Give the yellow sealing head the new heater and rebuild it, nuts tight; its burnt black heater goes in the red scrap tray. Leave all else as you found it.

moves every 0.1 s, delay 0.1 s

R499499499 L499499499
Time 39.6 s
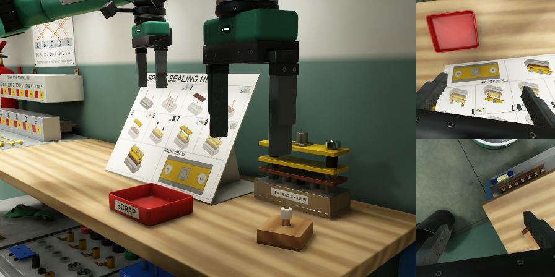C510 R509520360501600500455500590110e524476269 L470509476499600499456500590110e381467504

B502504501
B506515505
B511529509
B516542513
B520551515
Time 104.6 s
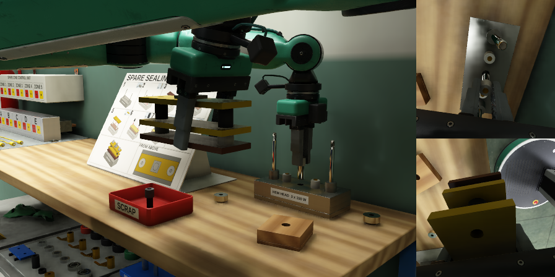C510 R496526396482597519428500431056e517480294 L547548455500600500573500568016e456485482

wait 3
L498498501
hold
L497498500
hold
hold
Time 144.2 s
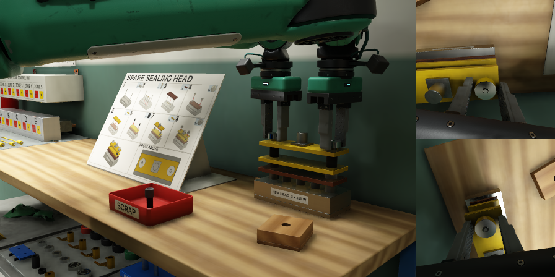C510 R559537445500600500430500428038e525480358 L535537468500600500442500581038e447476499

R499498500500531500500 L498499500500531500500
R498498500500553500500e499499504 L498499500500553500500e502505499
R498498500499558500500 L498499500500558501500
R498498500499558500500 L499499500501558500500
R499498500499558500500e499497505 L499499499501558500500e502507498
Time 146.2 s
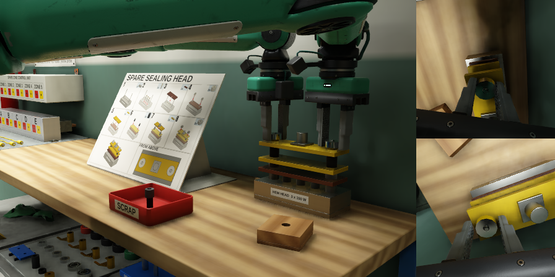C510 R559537445500600500436500577038e525477358 L535537468500600500587500549027e447479500

R499498500500443500500 L499499499500442499500
R499499499500442500500e500505503 L499499500500442499500e502498496
R499499499500442500500 L499499501500442499500
R499499500501443500500 L498499501500443499500e501495497
R498500500500443500500 L498499500499442499500
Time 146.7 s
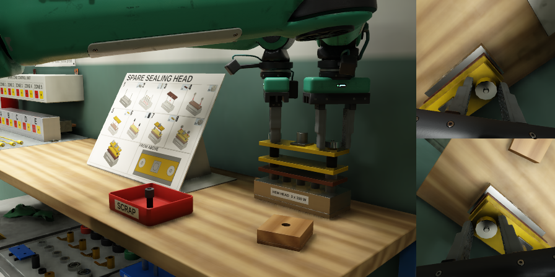C510 R559537445500600500401500483038e525479358 L535537468500600500501500600038e447477500

R499499500500443500500e499503503 L499498500499443499500
R498499500500442500500 L499499500499442499500
R499498500501442500500 L499499500500442499500e503497495
R499499500500449500462 L498499500500450500462
R499499500500488500500e499500505 L498499500500489500500
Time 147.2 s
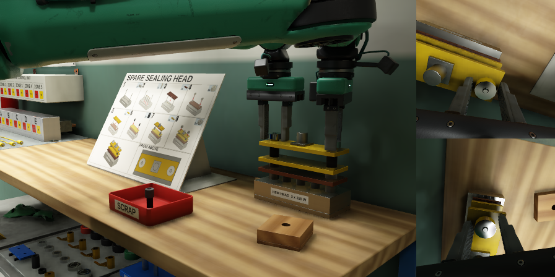C510 R559537445500600500465500406038e525481357 L535537468500600500414500551038e446475499

R498499500500531500500 L498499500500531500500
R498499499500554500500 L498499500500553500500e503506499
R498499499500559500500 L498499500500558501500
R498499500499558500500e498497505 L498499500500558501500
R498499500499558500500 L498499500501558501500
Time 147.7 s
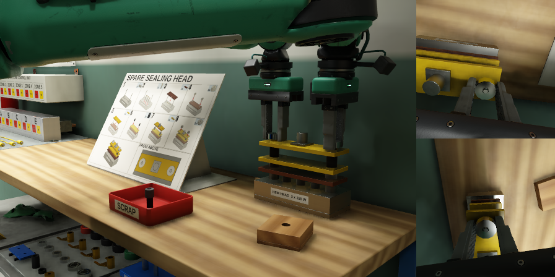C510 R559537445500600500429500429029e525480357 L535537468500600500443500582029e446475500

R498499500499558500500 L498499500501558501500e503506497
R499499500499557500500 L498499499501558501500
R499499500499557500500e499498506 L499499499501558501500e503505495
R499499500500558500500 L498499499501557501500
R499499500500558499500e499497505 L498499499501558500500e502504498
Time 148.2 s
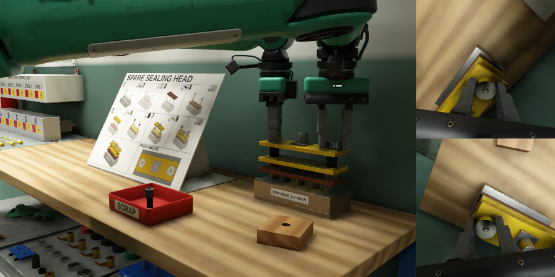C510 R559537445500600500403500525029e525478358 L535537468500600499543501590029e446478500

R500499500500558499500 L498499499501558500500
R500499500500558499500e499498505 L498499499501558500500
R499499499500551500510 L498499499501550500510
R499499499500512500500 L498499499501511500509e502501497
R499499499500470500500 L498499499500469500500
